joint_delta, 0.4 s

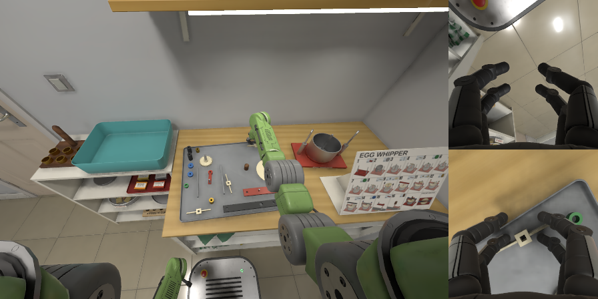R joints 1 31 41 17 13 -82 143, 726 -247 886, 33 -18 -93, -47 -88 0, 41, tips 18 -29 146, 18 28 147, -18 29 146, -18 -29 146. L joints -2 -18 -12 73 146 58 147, 130 255 509, -9 24 -97, -83 51 21, 40, tips 18 28 147, 18 -28 147, -18 -28 147, -18 28 147. Torso joints 739. Base. Camera 109 -5 1581, 64 -4 -77, -7 -100 0

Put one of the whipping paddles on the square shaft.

R500500500500500500500480t500507500i500491500m500492500r500508500 L500500500500500500500499i500500500m500500500r500501500 B500500500
